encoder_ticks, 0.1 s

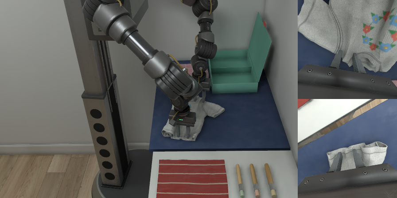R joints 56 27 -117 96 -48 -34 -112, 337 -207 14, 0 0 -100, -100 9 0, 33. L joints 59 6 -119 79 -53 -25 66, 378 72 14, 0 -1 -100, -99 14 0, 33. Torso joints 936. Base. Camera 555 -1422 1093, -23 78 -57, 97 22 -9
2680,2360,719,3136,1502,1663,771,33,2717,2111,696,2952,1447,1765,2796,33,936,0,0,2048

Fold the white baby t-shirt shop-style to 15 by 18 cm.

2679,2359,719,3133,1504,1663,769,32,2716,2112,695,2949,1450,1765,2792,32,935,0,0,2048
